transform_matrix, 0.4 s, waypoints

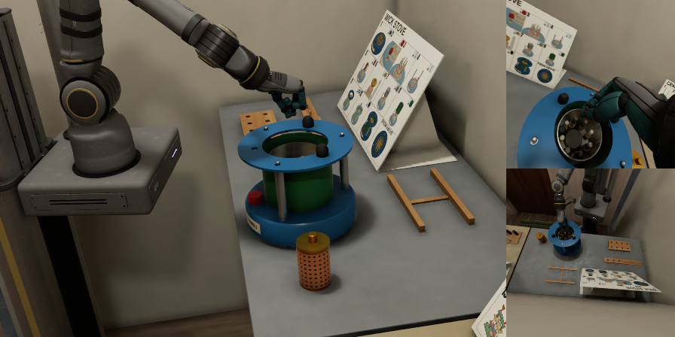R 475 -16 235, 5 33 -94, 100 2 6, 0, tips 12 33 105, 15 42 105, 5 36 61. Base. Camera 616 -1187 734, -17 87 -46, 98 14 -10
matrix: -0.040 0.998 0.045 0.475 0.942 0.023 0.335 -0.016 0.333 0.056 -0.941 0.235; gripper: 0.000; thumb: 0.012 0.033 0.105; index: 0.015 0.042 0.105; middle: 0.005 0.036 0.061
base: 0.000 0.000 0.000

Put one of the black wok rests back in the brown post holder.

matrix: 0.338 0.941 -0.002 0.501 0.941 -0.338 0.004 0.039 0.003 -0.003 -1.000 0.245; thumb: 0.012 0.036 0.104; middle: 0.005 0.037 0.061
